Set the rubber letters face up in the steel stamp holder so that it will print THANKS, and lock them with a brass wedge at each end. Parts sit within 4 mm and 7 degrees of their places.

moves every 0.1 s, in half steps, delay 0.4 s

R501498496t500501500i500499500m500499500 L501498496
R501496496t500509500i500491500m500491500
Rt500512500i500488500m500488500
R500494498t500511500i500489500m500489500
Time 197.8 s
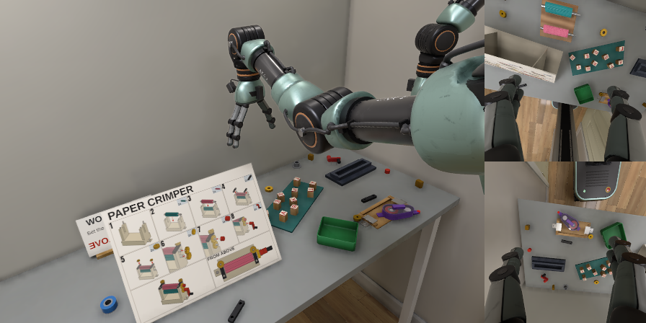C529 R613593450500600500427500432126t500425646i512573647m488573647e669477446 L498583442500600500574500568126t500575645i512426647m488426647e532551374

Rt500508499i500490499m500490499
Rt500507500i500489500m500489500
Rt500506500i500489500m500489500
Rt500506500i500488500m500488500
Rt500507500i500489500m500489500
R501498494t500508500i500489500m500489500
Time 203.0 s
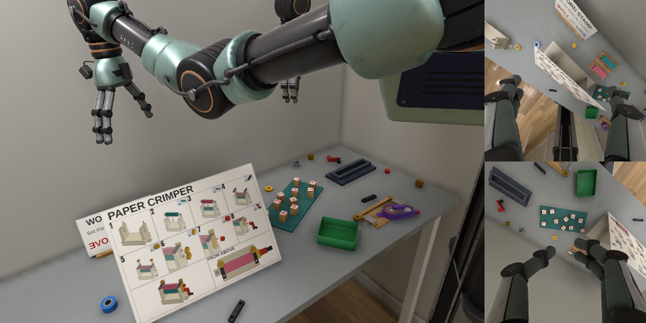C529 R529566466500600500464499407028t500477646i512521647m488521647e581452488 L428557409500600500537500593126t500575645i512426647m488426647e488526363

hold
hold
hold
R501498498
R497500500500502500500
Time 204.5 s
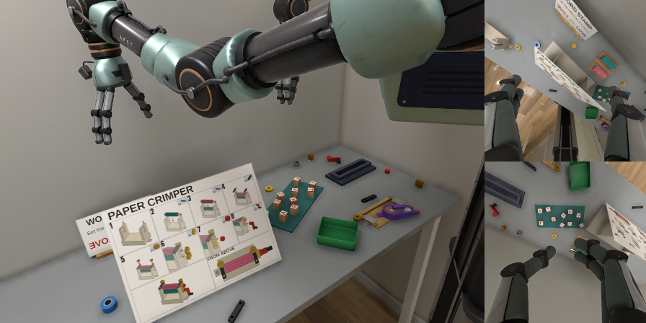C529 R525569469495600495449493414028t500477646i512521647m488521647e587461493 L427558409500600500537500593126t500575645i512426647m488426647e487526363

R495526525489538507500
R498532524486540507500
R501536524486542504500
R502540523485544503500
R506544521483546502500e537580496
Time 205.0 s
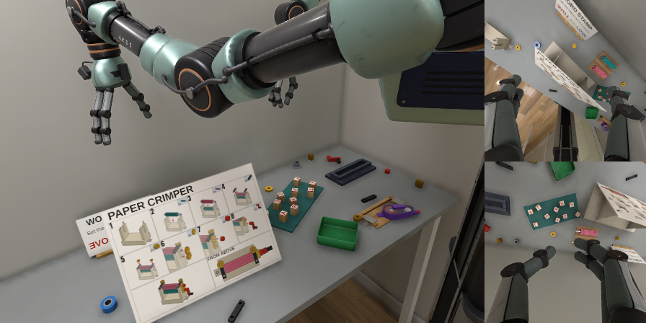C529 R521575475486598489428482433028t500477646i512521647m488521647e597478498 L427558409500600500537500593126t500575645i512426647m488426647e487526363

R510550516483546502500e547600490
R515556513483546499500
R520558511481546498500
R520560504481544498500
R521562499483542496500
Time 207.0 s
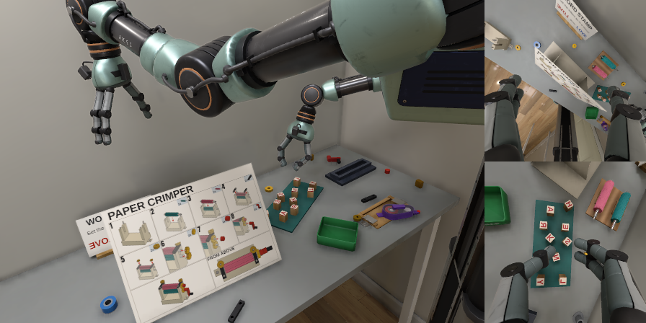C529 R526630473465589472413480545028t500477646i512521647m488521647e619554466 L427558409500600500537500593126t500575645i512426647m488426647e487525363

R502504491
R501500496
hold
hold
hold
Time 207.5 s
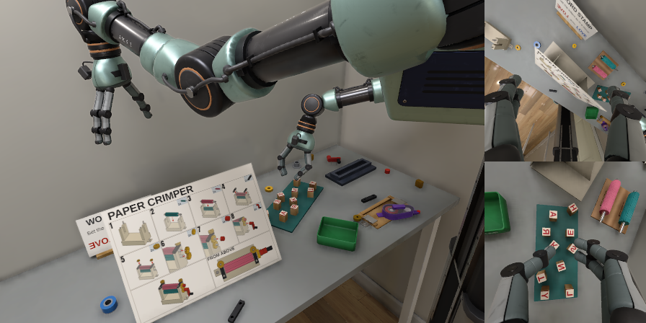C529 R526635468465589471414482548028t500477646i512521647m488521647e619558462 L427558409500600500537500593126t500575645i512426647m488426647e487525363

hold
hold
R500498497
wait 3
R498500490
R494504479501496498500
R486512463507492495500
R481518448509488492500
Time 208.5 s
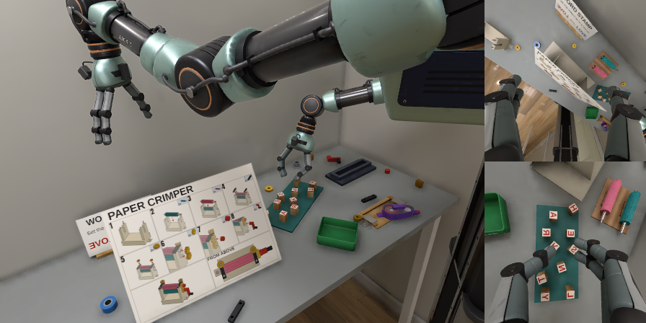C529 R525635468465589471414482548028t500477646i512521647m488521647e618558461 L427558409500600500537500593126t500575645i512426647m488426647e487525363

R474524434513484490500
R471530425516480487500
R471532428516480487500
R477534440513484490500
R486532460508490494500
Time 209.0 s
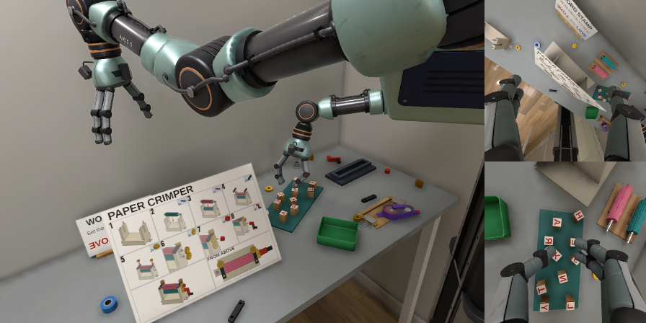C529 R522640458471592473410484540028t500477646i512521647m488521647e612568448 L427558409500600500537500593126t500575645i512426647m488426647e487525363

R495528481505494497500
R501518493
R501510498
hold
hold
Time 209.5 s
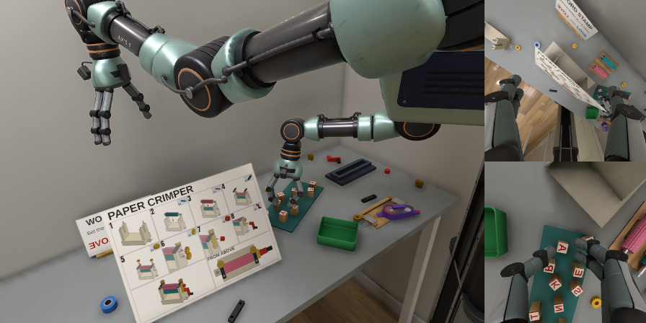C529 R516648446482596480404488527028t500477646i512521647m488521647e600576429 L427558408500600500537500593126t500575645i512426647m488426647e487525363

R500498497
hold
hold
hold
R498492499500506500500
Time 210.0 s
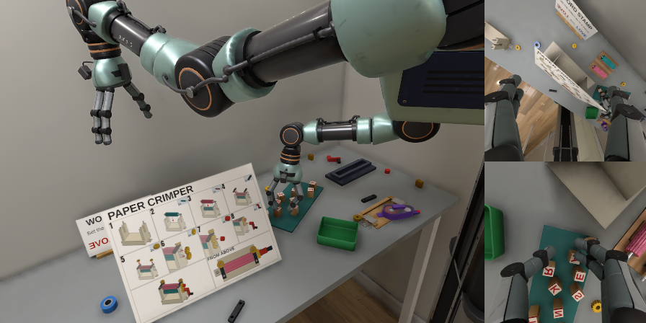C529 R516650446482596480404487527028t500477646i512521647m488521647e600576429 L427558409500600500537500593126t500575645i512426647m488426647e487525363

R496486499499514502500
R486486501496528502500
R476490504495542503500
R471494504495554506500
R469498503495564509500
R469500503495566509500
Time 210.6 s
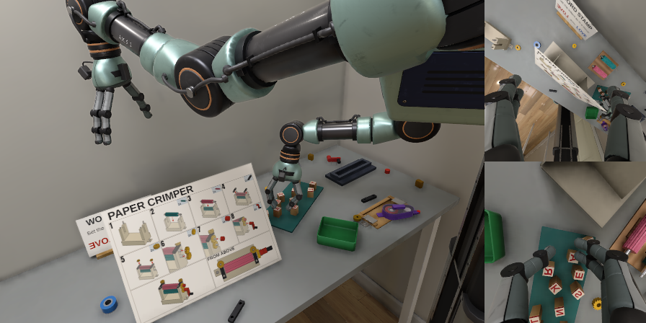C529 R515648446479596481408487537028t500477646i512521647m488521647e600576429 L427558409500600500537500593126t500575645i512426647m488426647e487525363

R469500503496564507500
R470502502498556509500
R473504501499548507500
R482508500501534506500
R490508500500518503500
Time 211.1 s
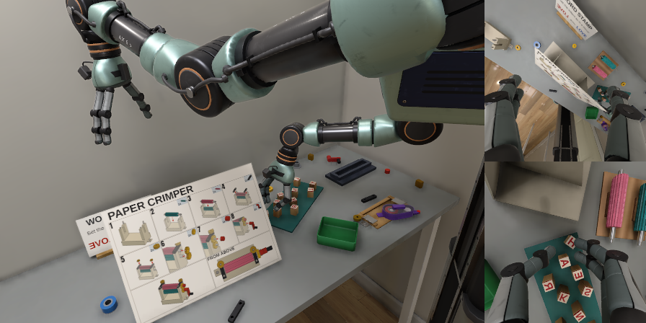C529 R506648448465593492441485579028t500477646i512521647m488521647e599576424 L427558409500600500537500593126t500575645i512426647m488426647e487525363

R497506500500508503500
hold
R501500498500502500500
hold
hold
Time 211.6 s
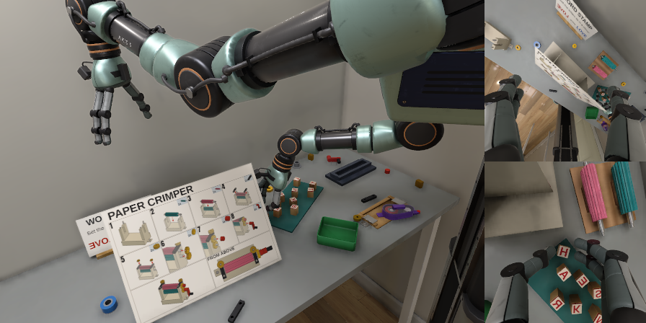C529 R501650449460592501465484592028t500477646i512521647m488521647e597577419 L427558409500600500537500593126t500575645i512426647m488426647e487525363

hold
R503506497
R504516498
R504524498
R503524500
R501520498
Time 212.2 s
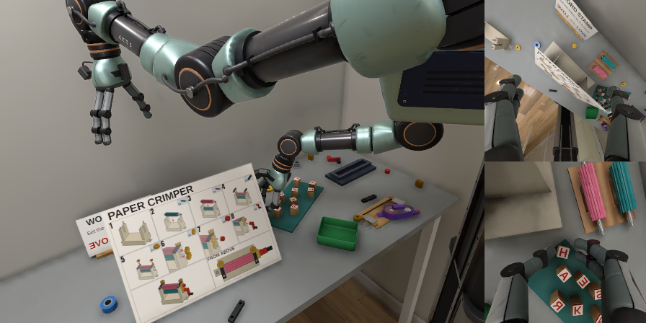C529 R501650449460592501465484592028t500477646i512521647m488521647e596577419 L427558409500600500537500593126t500575645i512426647m488426647e487525363

R501514498
hold
hold
R501498498
hold
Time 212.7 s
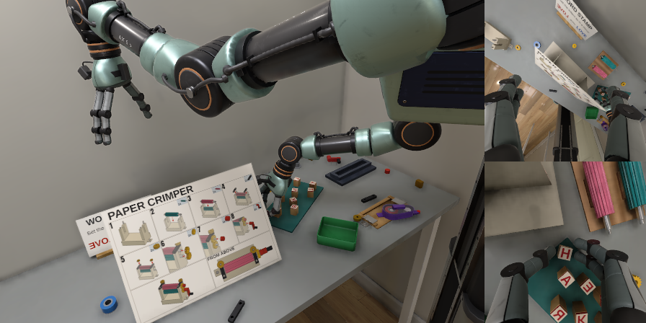C529 R502656449460592501465484592028t500477646i512521647m488521647e595577420 L427558409500600500537500593126t500575645i512426647m488426647e487525363

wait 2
Rt500505500i500495500m500495500
hold
Rt500505500i500494500m500494500
Rt500501500i500499500m500499500
Rt500507498i500494498m500494498
Rt500514495i500490496m500489496
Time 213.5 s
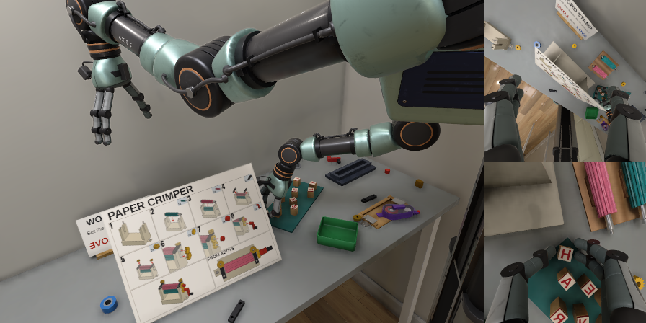C529 R502657449460592501465484592024t500479646i512520647m488520647e595577420 L427558409500600500537500593126t500575645i512426647m488426647e487525363

Rt500518493i500487495m500486495
Rt500514494
Rt500511496i500496499m500486496
Rt500507498i500500501m500487496
R501492498t500504499i500503502m500489496
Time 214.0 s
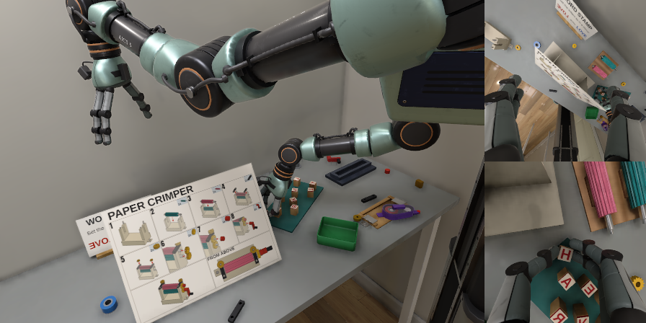C529 R502657449460592501465484592011t500485645i512510644m488517647e595577420 L427558409500600500537500593126t500575645i512426647m488426647e487525363

R501480498t500502499i500504502m500491497
R509466505500496500500t500501500i500505502m500492497
R526454516500490500500t500500499i500505502m500493498
R552456535500478500500t500499500i500504501m500494498
R579470555500462500500i500504501m500495499
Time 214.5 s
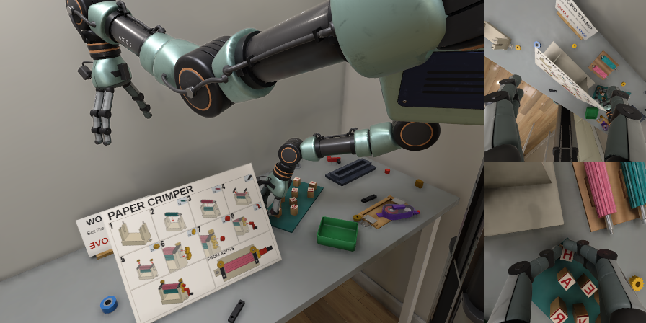C529 R502656449460592501465484592009t500487645i512506644m488518648e595577420 L427558409500600500537500593126t500575645i512426647m488426647e487525363

R598482570500450500500t500502499i500502500m500495498
R603490576500442500500t500505499i500499500m500493498
R604494578500436500500t500507498i500497499m500493497
R601494572500434500500t500508497i500496499m500492497
R595494567499436502500t500507498
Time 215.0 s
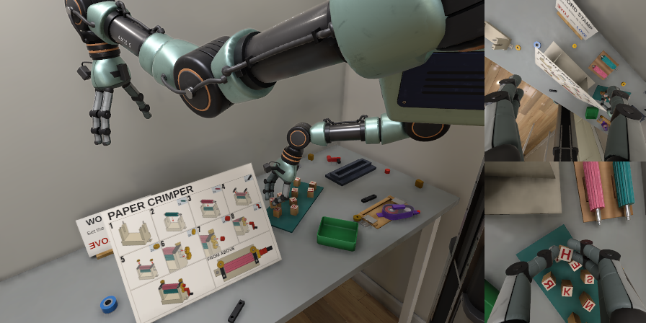C529 R514647457461592494447484583014t500483645i512512646m488516647e611571437 L427558408500600500537500593126t500575645i512426647m488426647e487525363

R593494566499434502500t500505499i500499500m500493498
R587496564500434500500t500504499i500501500
R587496564500434500500t500503499m500494498
R587498561500434500500t500502499i500503501
R590498563500432500500t500501499m500495498
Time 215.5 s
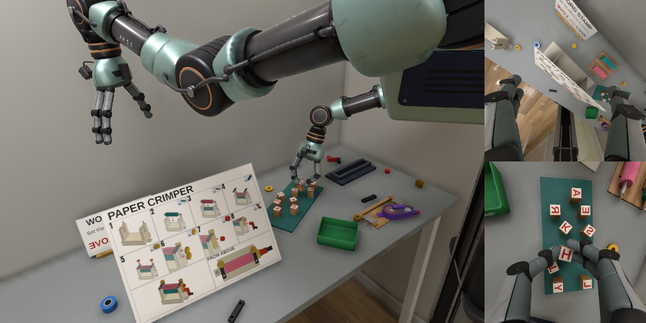C529 R540646476470592473411483542011t500485645i512509645m488516647e622554465 L427558409500600500537500593126t500575645i512426647m488426647e487525363

R592498565500432500500m500496499
R593498566500434500500m500496499
R599500565502436501500t500505499i500499500m500494498
R601502569503436500500t500506498i500498499m500493497
R596504566501442498500
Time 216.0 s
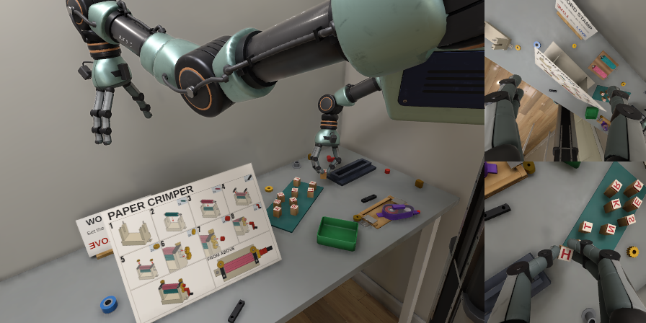C529 R564646493490592461403483485014t500483646i512511646m488516647e619547474 L427558409500600500537500593126t500575645i512426647m488426647e487525363

R587504558500452500500m500493498
R571506545500464500500t500504499m500494498
R553508533503474500500m500493498
R533510519503484500500m500492498
R516508508501492498500
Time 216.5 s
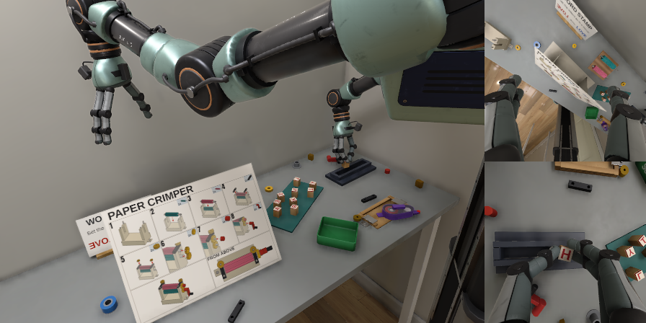C529 R589647511512591461424483437012t500484645i512510645m488516647e614546478 L427558409500600500537500593126t500575645i512426647m488426647e487525363

R507504501i500501500m500494498
R503502500t500504499i500501501
Rt500503499i500502501m500495498
Rt500502499
hold
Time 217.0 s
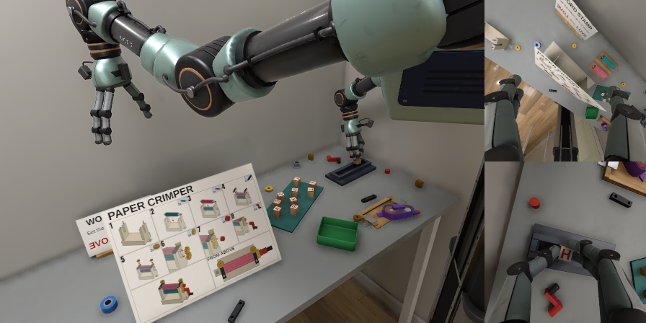C529 R599650518518592464436483425012t500484646i512510645m488516647e609548479 L427558409500600500537500593126t500575645i512426647m488426647e487525363

Rt500502499i500501500m500496499
Rt500503499
R501498498500498503500t500505499i500499500m500494499
R503502500501498506500m500494498
R503506500502498507500m500493498
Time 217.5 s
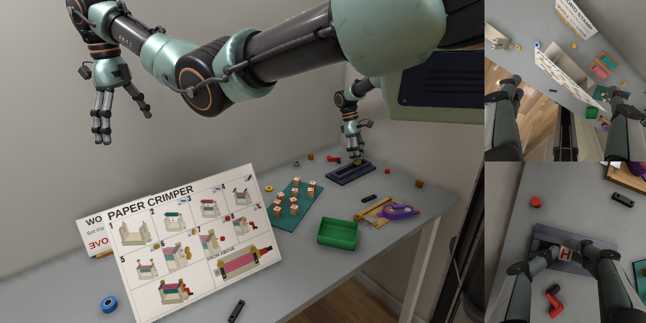C529 R599650519518592464436483425014t500483646i512512646m488516647e609548478 L427558409500600500537500593126t500575645i512426647m488426647e487525363

R500510497501500506500t500503499m500494498
R500512497t500502499i500501500m500495498
R500510497m500496498
R500508497t500501499i500502500
R501506496m500497499
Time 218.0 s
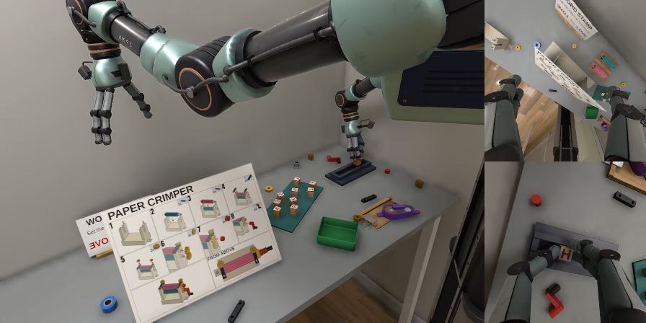C529 R599651519515592465438482424013t500484646i512511646m488516647e608549478 L427558409500600500537500593126t500575645i512426647m488426647e487525363

R501506496t500503499m500496499
Rt500506498i500498499m500494498
Rt500508497i500496499m500492497
R503498497
hold
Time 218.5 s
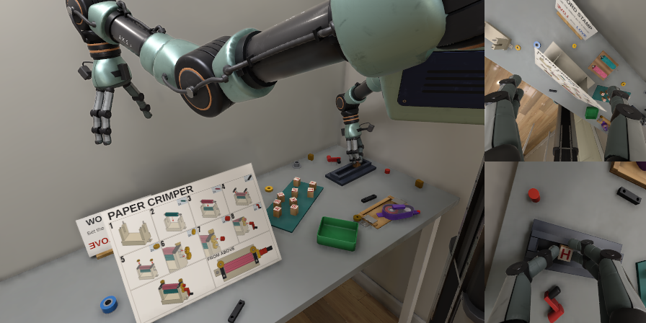C529 R599654519515592464437481424015t500483646i512513646m488516647e603551478 L427558409500600500537500593126t500575645i512426647m488426647e487525363

hold
Rt500505499m500493498
Rt500502499m500496499
Rt500500499m500499500
Rt500499500i500502500m500501500
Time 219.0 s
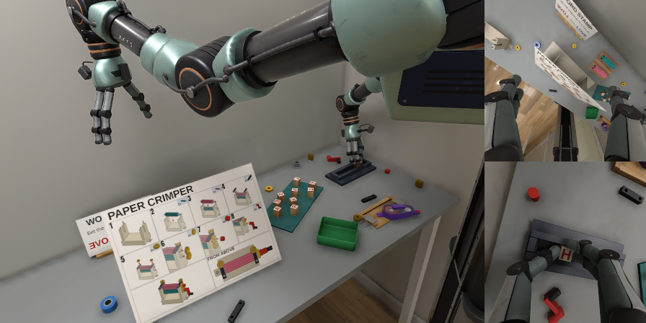C529 R599655519515592464437481424011t500484645i512509645m488516647e602551478 L427558409500600500537500593126t500575645i512426647m488426647e487525363

Rt500497500i500504500m500503500
R501488498t500496500i500505500m500504499
R501476498t500494500i500509501m500505499
R489466488502504501500t500496500i500509501m500503499
R464462468502510501500i500507501m500502500
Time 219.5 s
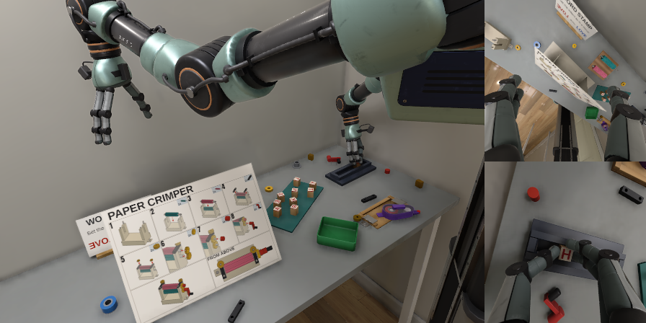C529 R599655519515592464437481424014t500483645i512510645m488518647e602551478 L427558409500600500537500593126t500575645i512426647m488426647e487525363

R438466444502518501500i500504501
R413474426503528500500i500502501
R398484416503536500500
R392490414503542503500i500501500
R395494414503546503500i500501500
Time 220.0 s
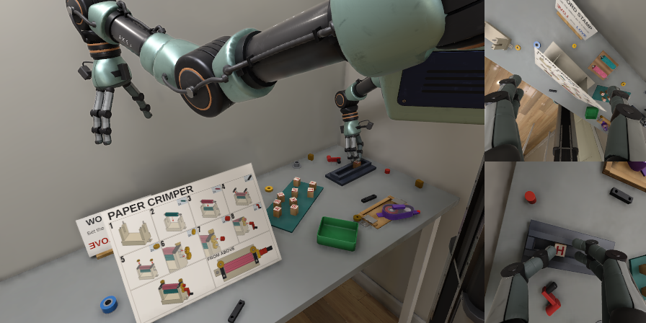C529 R594649516513593465434482427027t500477645i512520646m488522646e615546478 L427558409500600500537500593126t500575645i512426647m488426647e487525363

R396494415504548501500
R393496413506550499500
R393496413506550499500
R395496414503548500500
R393498413503548500500
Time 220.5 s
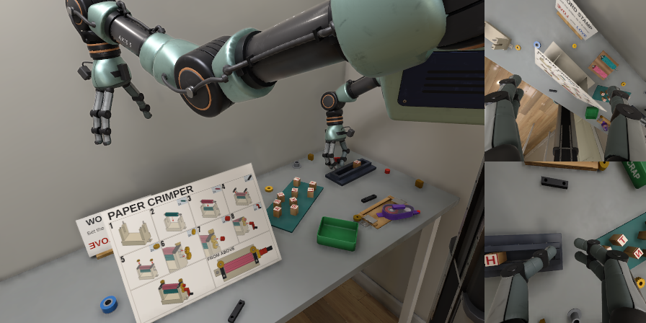C529 R568646495501594466413484453028t500477645i512522646m488522646e620548473 L427558409500600500537500593126t500575645i512426647m488426647e487525363

R393500413504548498500
R396500415505544497500
R399502418504540498500
R406504423503534500500
R424506438501526498500
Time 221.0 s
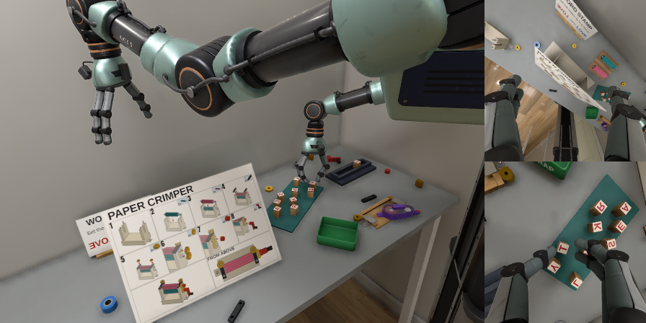C529 R540646473488595472401486493028t500477645i512522646m488522646e614563457 L427558409500600500537500593126t500575645i512426647m488426647e487525363

R444510454501516498500
R467512471501510498500
R484510485
R495506493
hold
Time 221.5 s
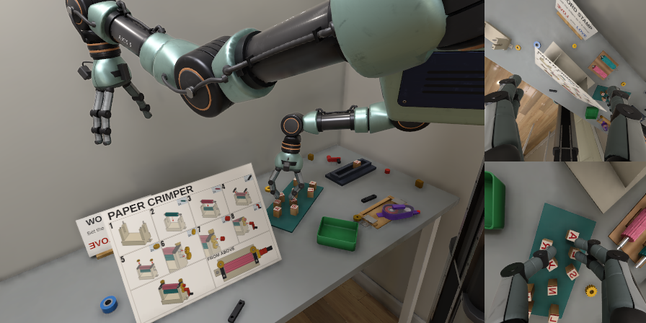C529 R516647454483596479403488523028t500477645i512522646m488522646e597575436 L427558409500600500537500593126t500575645i512426647m488426647e487525363

R503500497
hold
hold
hold
R501508498
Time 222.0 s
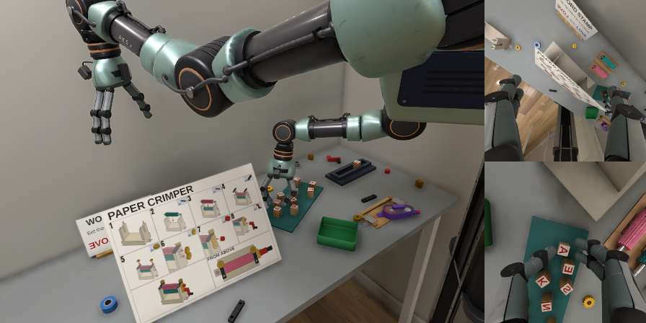C529 R512650452483596480404488526028t500477645i512522646m488522646e595576434 L427558409500600500537500593126t500575645i512426647m488426647e487525363

R503520500502502501500
R503526500
R503526497500500500500
R500520497
R500514497
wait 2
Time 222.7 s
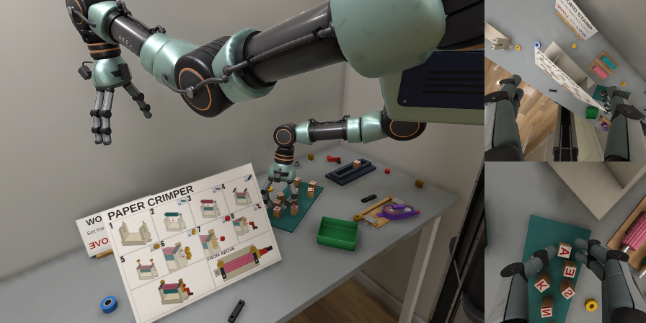C529 R513654452482596480404488526028t500477645i512522646m488522646e594576433 L427558409500600500537500593126t500575645i512426647m488426647e487525363

R501498498
hold
Rt500503500i500496500m500496500
Rt500504500i500495500m500495500
hold
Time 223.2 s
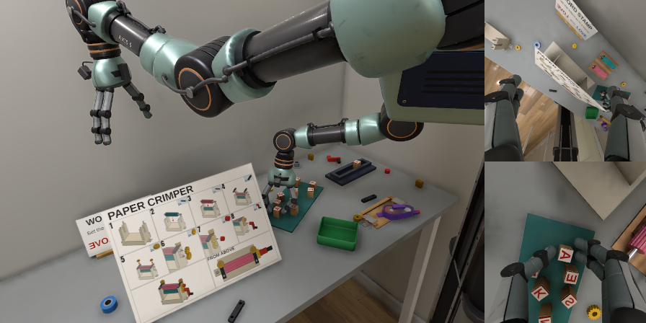C529 R512657452482596480404488526028t500477645i512522646m488522646e593576433 L427558409500600500537500593126t500575645i512426647m488426647e487525363

Rt500504500i500495500m500495500
Rt500500501i500499500m500499500
Rt500507498i500495498m500495498
Rt500515494i500489496m500488496
Rt500521490i500484494m500483494
Rt500517492i500488496m500484494
Rt500513495m500481493
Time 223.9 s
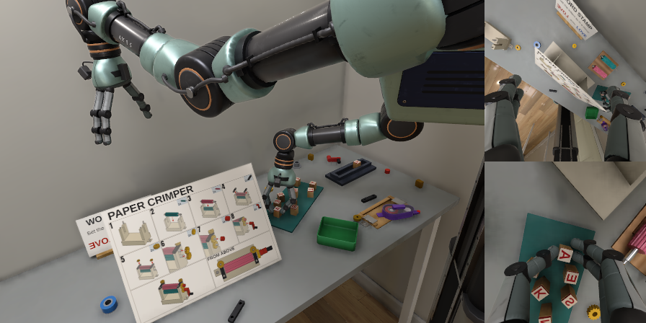C529 R512657452482596480404488526018t500482646i512516646m488517647e593576433 L427558409500600500537500593126t500575645i512426647m488426647e487525363

Rt500509497i500500501m500484494
Rt500507498i500503502m500486495
R501496498t500505499i500505502m500488496
R501486498t500502500i500505502m500490497
R504474501t500501500i500506502m500491497
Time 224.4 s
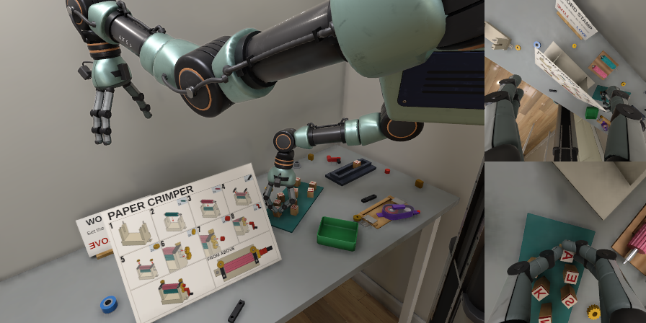C529 R512657452482596480404488526006t500488643i512503642m488518647e593576433 L427558409500600500537500593126t500575645i512426647m488426647e487525363

R518460512500502500500t500500499i500505502m500493498
R537452525500504500500t500500499i500504502m500494498
R564460548500508500500i500503501m500495498
R589474568500512500500i500501500m500494498
R604486578500514500500t500506498i500499499m500492497
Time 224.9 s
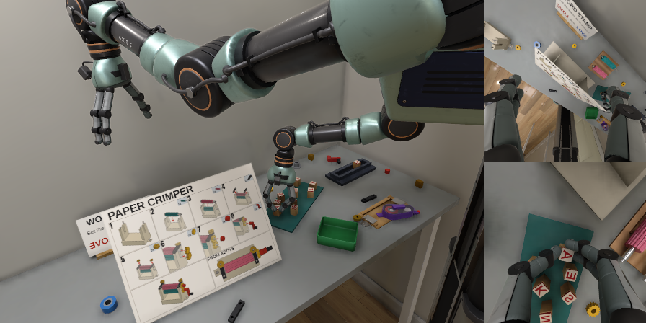C529 R513654452482596480404488526011t500485645i512509645m488517647e595576434 L427558409500600500537500593126t500575645i512426647m488426647e487525363

R604492578499514502500t500508498i500496499m500491497
R603494579499516502500t500509497i500496498m500490496
R602496578500518500500
R604496578501518498500t500507498m500491497
R601496575500518500500t500506498i500500501
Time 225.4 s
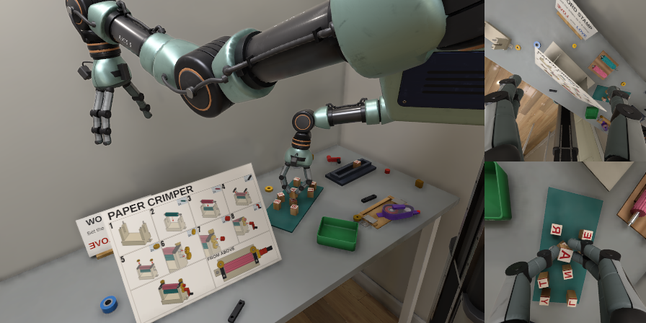C529 R533646467481596482407488535013t500484645i512511645m488516647e618563454 L427558409500600500537500593126t500575645i512426647m488426647e487525363

R602498578502518501500t500505498i500501501m500492497
R603500579502518501500t500504499
R604500578500516500500t500503499i500502501m500493498
R603502576500516500500
R595504570501514498500t500502499i500503501m500494498
